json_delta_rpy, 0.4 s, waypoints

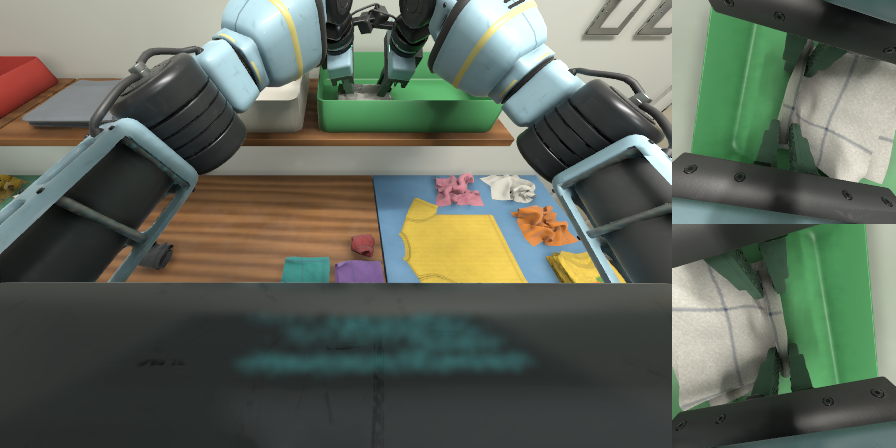R 685 -113 1177, 48 16 -86, 87 -1 49, 13. L 684 -32 1182, 47 -24 -85, -88 -1 -48, 14. Base. Head 0 54. Camera 83 0 1432, 58 0 -81, 0 -100 0

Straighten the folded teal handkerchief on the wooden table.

{"right": {"position": {"x": 3.8, "y": -0.3, "z": 3.1}, "rotation": {"roll": 0.0, "pitch": -0.2, "yaw": 0.2}}, "left": {"position": {"x": 5.1, "y": -0.8, "z": 4.1}, "rotation": {"roll": 0.0, "pitch": -0.1, "yaw": 0.0}}, "base": {"forward": -0.1, "left": 0.0, "turn_left": 0.0}}
